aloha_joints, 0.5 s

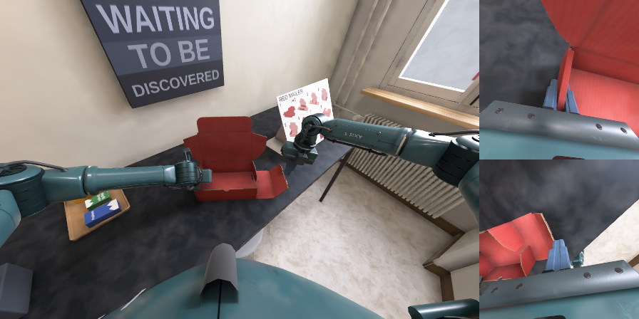R joints 82 46 -94 83 -85 73 -134, 522 -229 68, 0 21 -98, -18 -96 -20, 0. L joints 76 32 -104 98 -144 62 -95, 552 112 23, 60 -2 -80, -2 -100 1, 9. Torso joints 324. Base. Camera 112 -7 518, 74 -6 -67, -9 -100 0
[1.330, 0.555, -1.807, 1.714, -2.518, 1.091, -1.660, 0.08, 1.435, 0.803, -1.642, 1.456, -1.475, 1.267, -2.342, 0.00, 0.324, 0.000, 0.000, 0.000]

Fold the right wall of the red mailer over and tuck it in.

[1.317, 0.552, -1.811, 1.709, -2.556, 1.091, -1.632, 0.00, 1.301, 0.811, -1.619, 1.428, -1.443, 1.110, -2.381, 0.00, 0.323, 0.000, 0.000, 0.000]
